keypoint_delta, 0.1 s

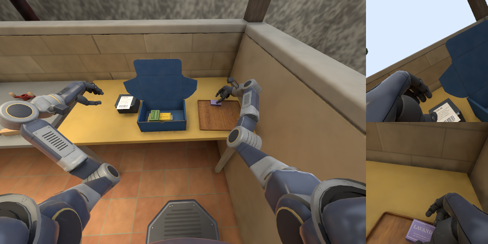R 229 527 636, -53 85 5, 11 0 99, 33, tips 15 14 124, 15 79 125, 6 44 74, -10 40 66, -22 39 60. L -373 349 428, 29 80 53, -8 57 -82, 27, tips 15 -26 125, 21 -67 126, 4 -68 125, -12 -68 122, -28 -70 109. Base. Head -2 50. Camera 581, 0 77 64, 100 0 0

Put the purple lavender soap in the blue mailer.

R497517500498500496500500504t500500500i500500500m500500501r500500501l500500501 L500500500501498504500503497t500500500i500500500m500500500r500500500l500499500 B500500500 E499500
